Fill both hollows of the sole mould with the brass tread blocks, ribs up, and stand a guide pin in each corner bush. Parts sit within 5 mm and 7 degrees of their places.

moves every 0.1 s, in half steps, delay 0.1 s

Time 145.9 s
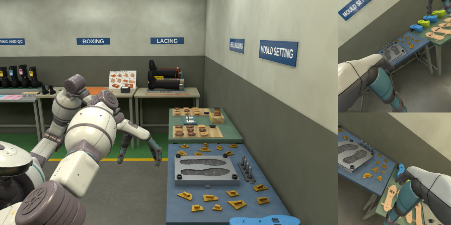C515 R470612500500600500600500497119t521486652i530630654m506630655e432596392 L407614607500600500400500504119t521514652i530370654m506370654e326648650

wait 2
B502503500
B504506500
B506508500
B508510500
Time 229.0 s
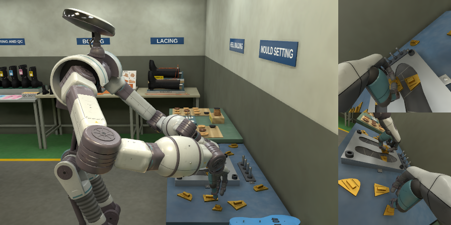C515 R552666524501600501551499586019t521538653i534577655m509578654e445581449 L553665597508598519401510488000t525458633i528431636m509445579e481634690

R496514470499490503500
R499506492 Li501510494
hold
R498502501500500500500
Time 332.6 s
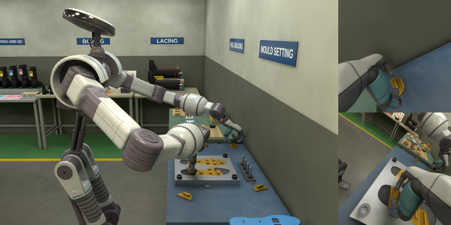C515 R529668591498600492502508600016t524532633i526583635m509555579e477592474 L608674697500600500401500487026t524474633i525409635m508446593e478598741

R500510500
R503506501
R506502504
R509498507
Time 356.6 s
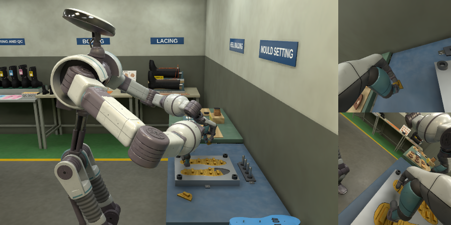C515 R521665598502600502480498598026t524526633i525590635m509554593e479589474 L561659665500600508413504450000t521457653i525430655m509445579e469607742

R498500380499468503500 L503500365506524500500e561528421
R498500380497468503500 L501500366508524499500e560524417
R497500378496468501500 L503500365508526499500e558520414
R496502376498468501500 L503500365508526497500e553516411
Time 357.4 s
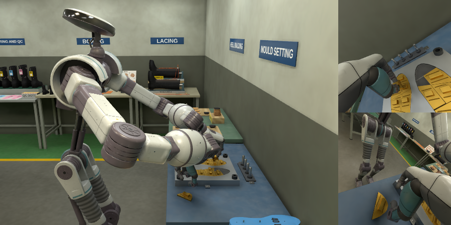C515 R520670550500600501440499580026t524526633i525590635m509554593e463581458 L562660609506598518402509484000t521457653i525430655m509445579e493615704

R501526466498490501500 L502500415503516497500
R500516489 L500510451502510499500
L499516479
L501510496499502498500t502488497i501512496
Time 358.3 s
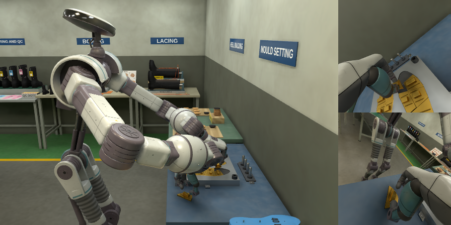C515 R520673545500600500437500577026t524526633i525590635m509554593e462582458 L563661596510598520401511493000t521456653i524430655m509445579e496616695

L501508504
L501512504
L501512502
L500512500
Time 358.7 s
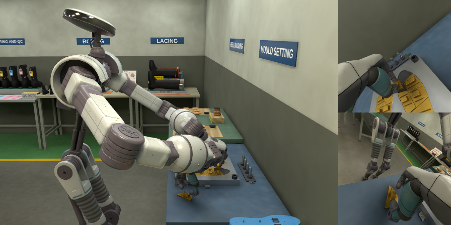C515 R520673545500600500437500577026t524526633i525590635m509554593e462582458 L563663597510598520401511493000t521456653i524430655m509445579e495617695

L500510500
L500508500
L500508500
L497504497
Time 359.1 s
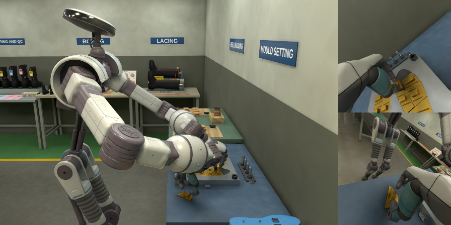C515 R520673545500600500437500577026t524526633i525590635m509554593e462582458 L563666597510598520401511493000t521456653i524430655m509445579e495618695

L493500492
L492498490
L493500492
L495500498497498499500
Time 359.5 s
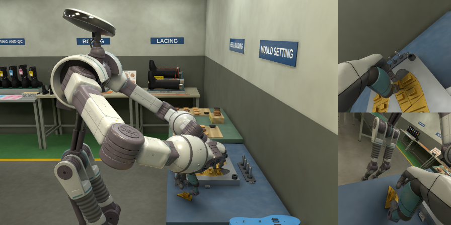C515 R520673545500600500437500577026t524526633i525590635m509554593e462582458 L562666595510598520401511493000t521456653i524430655m509445579e494619694

L499500503489498500500e493500517
L500502506482500502500
L501504508480500503500
L500504506482500502500
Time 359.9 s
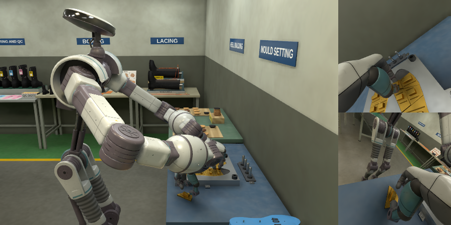C515 R520673545500600500437500577026t524526633i525590635m509554593e462582458 L562666596509599509401510491000t521456653i524429655m509445579e492620698

L503502508486500503500
L502502506490500501500
L499502504494500500500
hold
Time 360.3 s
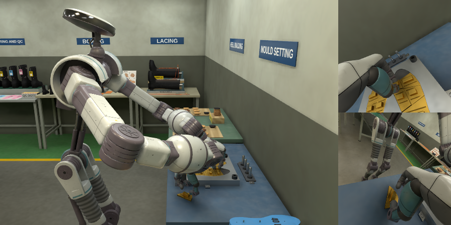C515 R520673545500600500437500577026t524526633i525590635m509554593e462582458 L562667596508600501401508490000t521456653i524429655m509445579e489621702

hold
L500502500
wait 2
R499502498t500501500
R499506498t500504499i500496499m500500499
R497510499498500501500t500501500i500499500m499500500
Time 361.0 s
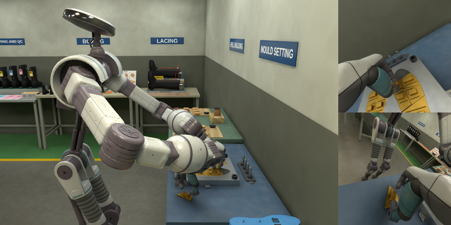C515 R520674545500600500437500577026t524526633i525590635m509554593e462582458 L562667597508600501401508490000t521456653i524429655m509445579e489621702

R498510501t500504499i500496499m500500498
R500510500t500500501i500501500m500500501
R502508499m500500501
R502508499
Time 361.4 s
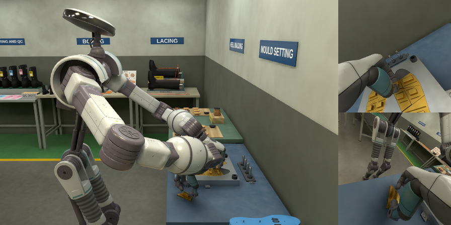C515 R519676545499600499437500577022t524529633i525588634m509554592e462583459 L562667597508600501401508490000t521456653i524429655m509445579e489621702

R500508500t500499500i500500501
R500510500
R500510500
R500508500
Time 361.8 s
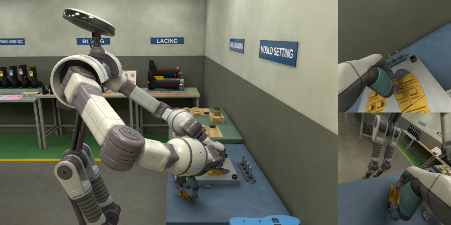C515 R519678545500600499437500577023t524528634i525588635m508554593e463584459 L562667597508600501401508490000t521456653i524429655m509445579e489621702

R500504500
Rt500502500i500498500
Rt500505500i500495501
hold
Rt500504500i501495501
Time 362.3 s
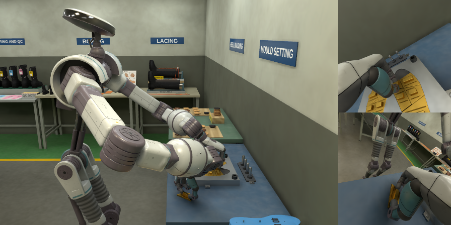C515 R519678545499600500437500577019t524530634i525585635m508554593e463584459 L562667597508600501401508490000t521456653i524429655m509445579e489621702

Rt500502499i500497499m500500499
Rt501508496i502491496m500500496
Rt501515494i502486494
Rt502516494i503485494m500500496
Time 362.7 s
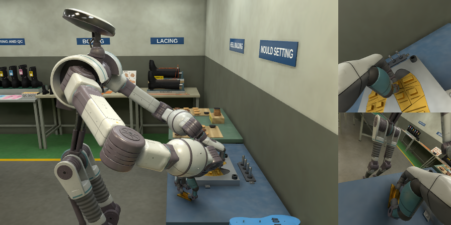C515 R519678545499600500437500577017t524532633i526583634m508555590e463584459 L562667597508600501401508490000t521456653i524429655m509445579e489621702

Rt502517494i503484494m500500496
Rm500500496
Ri502483493m500500496
Rm500500496
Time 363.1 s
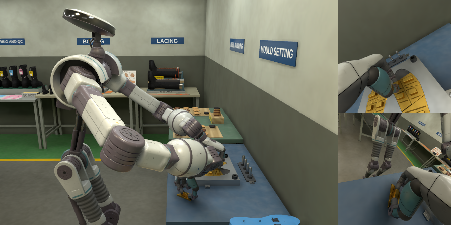C515 R519678545499600500437500577016t525532633i526583635m508555585e463584459 L562667597508600501401508490000t521456653i524429655m509445579e489621702

hold
Ri503483493m500500496 Lt501492498i501509497
Lt500498499i500503499
L500500500t500501500i500499500
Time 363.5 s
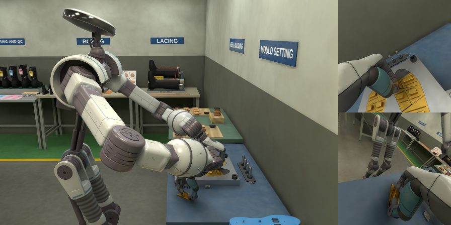C515 R519678545499600499437500577016t525532633i526583635m508555580e463584459 L562667597508600501401508490000t521456653i524429655m509445579e489621702

Rm500501498
R500500500 Lt500501500
R503494501 Lt500502500i500500499
R506480504500502500500 L502498499t500504500i499497499
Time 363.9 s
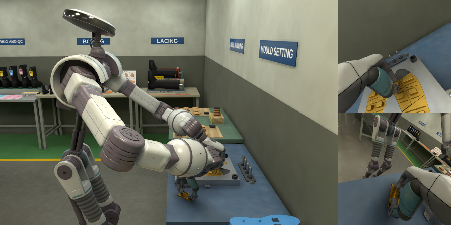C515 R519678545499600499437500577017t525532633i526583635m508556578e463584459 L562667597508600501401508490001t521458653i524427655m509445579e489621702

R522454520500508500500 L503490501t500506500i499496499
R542434536498516501500e527478512 L507478502500504500500t500504500i499496500m500500501
R568432561497526503500e551484529 L524462508501512502500t500501500m500500502
R587448577496532506500e567496546 L548452517499524504500t500499500m500501509
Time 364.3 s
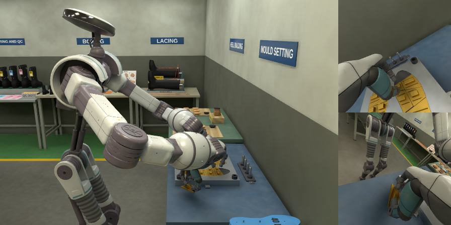C515 R528666552499600498446501584017t525532633i526583635m508556578e468581462 L564662597508600501400508494008t521463653i524423655m509445579e491618704

R597474589496536508500e575510561 L580464527500538506500m500501506e525444540
R602488589496538508500e573514569 L606478535500550506500m500503506e525436542
R601498587498538505500e570514573 L618490539498556507500m500502505e526434531
R599500588498538505500e567514576 L618494539498558507500
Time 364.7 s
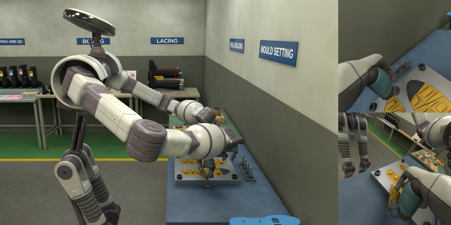C515 R548663571491600497470500595017t525532633i526583635m508556578e484583476 L583657603503600501404502527006t521462653i523423655m509448588e497605710

R599500588498538505500e564512579 L608496536498552505500
R595500583499536504500e558510579 L591498529499544503500m500499502
R582502571499530503500e547506568 L562502518498528501500
R562504555498524501500e534504554 L533504509498516501500m500499502
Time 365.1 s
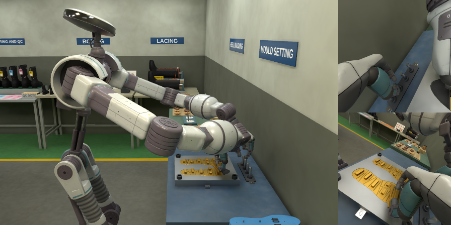C515 R568662588486599498495501600017t525532633i526583635m508556578e497585493 L602656609500600501417500555006t521461653i523423655m509447591e503596708

R534514530500514500500e518508532 Lm500499502
R515514512501506497500 Lm500499501
R503512501
hold
